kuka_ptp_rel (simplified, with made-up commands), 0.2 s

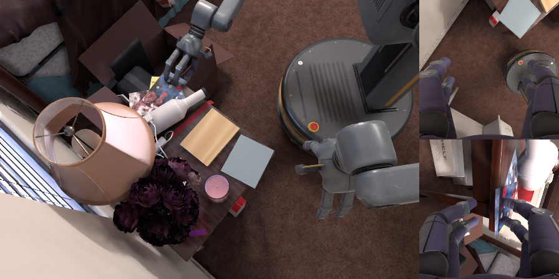R joints 48 40 -77 93 54 -18 3, 752 7 -17, 53 67 -53, 33 41 85, 50, tips 22 -33 176, 22 36 176, -22 35 176, -22 -34 176. L joints 46 129 -47 118 -64 83 -92, 361 500 278, 0 0 -100, 0 -100 0, 151, tips 22 88 176, 22 -88 176, -22 -88 176, -22 88 176. Torso joints 361. Camera 599 641 1072, 4 -32 -95, -99 8 -7

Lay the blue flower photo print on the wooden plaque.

R: PTP_REL {A1 -0.68, A2 1.35, A3 0.26, A4 1.44, A5 -0.53, A6 0.14, A7 0.34}
R: GRIP(48.0)
R: SET_thumb({thumb_x 0.0, thumb_y 1.2, thumb_z 0.2})
